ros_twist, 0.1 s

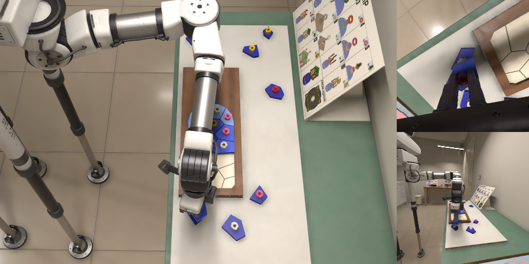R 619 -264 82, 1 0 -100, 21 98 1, 16. Base. Camera 680 -727 1246, -6 50 -86, 99 11 0

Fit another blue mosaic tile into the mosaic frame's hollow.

twist: {linear: {x: -0.022, y: 0.160, z: 0.002}, angular: {x: -0.02, y: -0.03, z: 1.66}}
gripper: {position: 0.000}
cmd_vel: {linear: {x: 0.000, y: 0.000}, angular: {z: 0.00}}
